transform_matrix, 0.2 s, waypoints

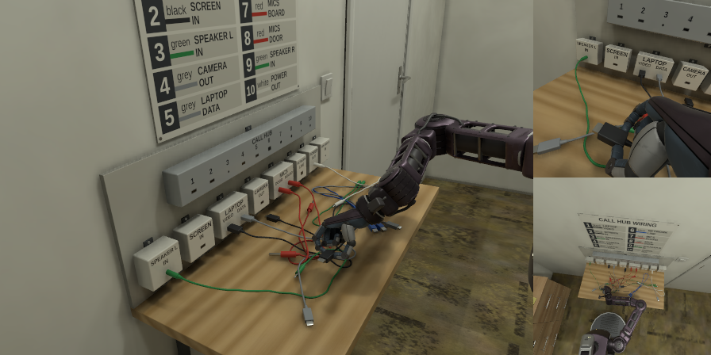R 467 51 931, 4 50 -87, 100 -8 0, 9, tips 15 24 90, 16 53 91, 6 38 53, -9 36 47, -18 36 43. Base. Camera 180 701 1422, 51 -76 -40, -84 -54 -5
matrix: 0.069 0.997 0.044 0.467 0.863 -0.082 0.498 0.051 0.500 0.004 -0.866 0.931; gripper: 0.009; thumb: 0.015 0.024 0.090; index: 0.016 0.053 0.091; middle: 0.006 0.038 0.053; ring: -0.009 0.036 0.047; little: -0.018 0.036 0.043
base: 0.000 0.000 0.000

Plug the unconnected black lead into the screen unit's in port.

matrix: 0.070 0.997 0.044 0.467 0.864 -0.083 0.497 0.051 0.499 0.004 -0.866 0.931; gripper: 0.000; thumb: 0.016 0.032 0.086; index: 0.017 0.044 0.086; middle: 0.006 0.037 0.053; ring: -0.009 0.035 0.047
base: 0.000 0.001 -0.002
